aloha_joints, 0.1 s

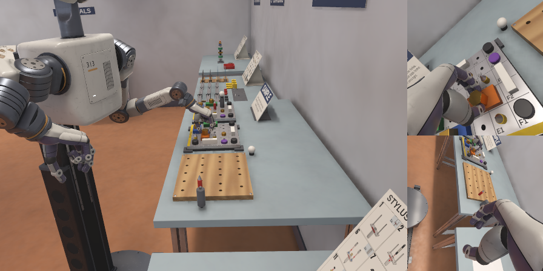R joints 62 113 -65 125 133 -67 -71, 295 -381 255, 0 1 -100, 26 97 0, 39, tips 15 20 124, 24 74 126, 6 74 125, -10 40 66, -22 39 59. L joints -28 21 26 134 21 -74 15, 346 403 45, 1 1 -100, -95 -33 -2, 22, tips 16 -30 124, 23 -67 126, 7 -67 125, -10 -43 56, -22 -42 51. Torso joints 792. Base. Camera 792 -872 589, -31 87 -39, 95 31 -5
[-0.495, 0.363, 0.455, 2.334, 0.372, -1.300, 0.266, 0.23, 0.016, -0.030, 0.124, 0.023, -0.067, 0.126, 0.007, -0.067, 0.125, -0.010, -0.043, 0.056, -0.022, -0.042, 0.051, 1.077, 1.979, -1.139, 2.189, 2.326, -1.170, -1.236, 0.41, 0.015, 0.020, 0.124, 0.024, 0.074, 0.126, 0.006, 0.074, 0.125, -0.010, 0.040, 0.066, -0.022, 0.039, 0.059, 0.792, 0.000, 0.000, 0.000]

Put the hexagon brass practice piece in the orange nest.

[-0.495, 0.363, 0.455, 2.334, 0.372, -1.301, 0.266, 0.08, 0.018, -0.048, 0.118, 0.022, -0.057, 0.123, 0.006, -0.058, 0.121, -0.011, -0.043, 0.056, -0.021, -0.041, 0.051, 1.077, 1.979, -1.139, 2.189, 2.326, -1.170, -1.236, 0.41, 0.015, 0.019, 0.124, 0.023, 0.074, 0.126, 0.007, 0.074, 0.125, -0.010, 0.040, 0.066, -0.021, 0.040, 0.059, 0.792, 0.000, 0.000, 0.000]
